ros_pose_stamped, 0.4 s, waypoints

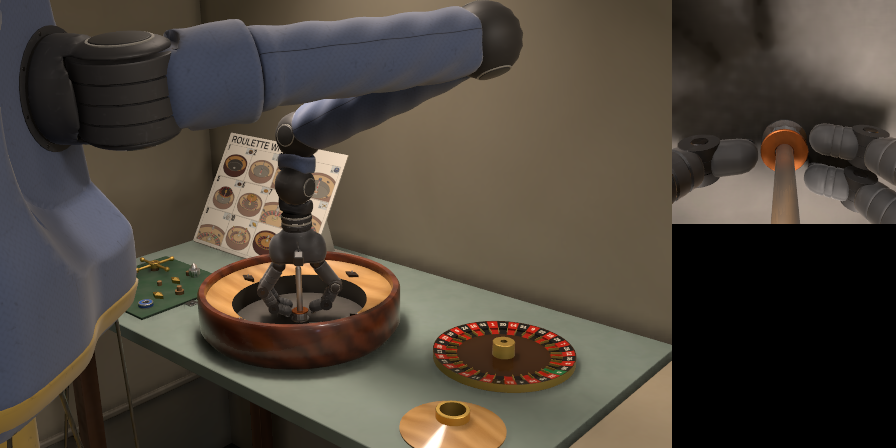R 595 -304 26, 1 0 -100, -23 97 0, 33, tips 0 -29 158, 15 26 160, -15 25 160. Base. Camera -903 -731 716, 93 22 -31, 22 -98 -3
pose: {position: {x: 0.5950, y: -0.3038, z: 0.0259}, orientation: {x: -0.114, y: 0.993, z: 0.002, w: 0.007}}
gripper: {position: 0.0325}
thumb: {thumb_x: 0.0000, thumb_y: -0.0292, thumb_z: 0.1581}
index: {index_x: 0.0152, index_y: 0.0263, index_z: 0.1597}
middle: {middle_x: -0.0152, middle_y: 0.0254, middle_z: 0.1597}
base: {forward: 0.0000, left: 0.0000, turn_left: 0.000}

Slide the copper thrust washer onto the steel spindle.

pose: {position: {x: 0.5947, y: -0.3034, z: 0.0486}, orientation: {x: -0.114, y: 0.993, z: 0.003, w: 0.007}}
gripper: {position: 0.0332}
thumb: {thumb_x: 0.0000, thumb_y: -0.0294, thumb_z: 0.1582}
index: {index_x: 0.0152, index_y: 0.0273, index_z: 0.1597}
middle: {middle_x: -0.0152, middle_y: 0.0265, middle_z: 0.1596}
